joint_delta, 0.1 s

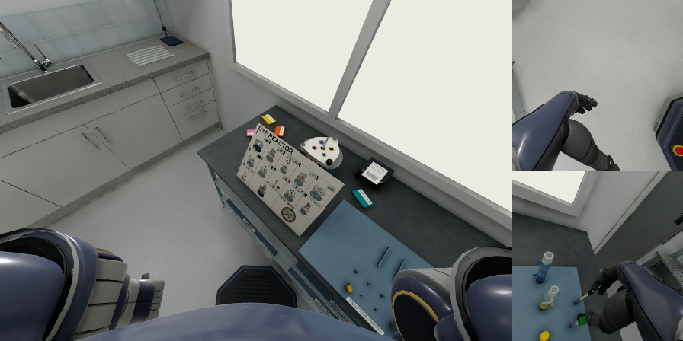R joints -4 -38 99 113 42 -73 6, 10 -583 1037, 7 -5 -100, 13 -99 6, 33, tips 15 23 124, 24 70 125, 7 71 125, -10 41 65, -21 39 60. L joints 96 17 0 23 -7 -35 -33, 28 467 594, -38 -44 -81, -38 -72 57, 96, tips 15 12 123, 21 -106 124, 4 -106 125, -13 -107 122, -28 -104 102. Torso joints 720. Base. Camera 102 3 1570, 57 2 -82, 4 -100 0

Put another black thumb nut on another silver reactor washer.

R496467522382604570364501t500500500i500500500m500500500r500500500l499500500 L500500500501500500500500 B500500500
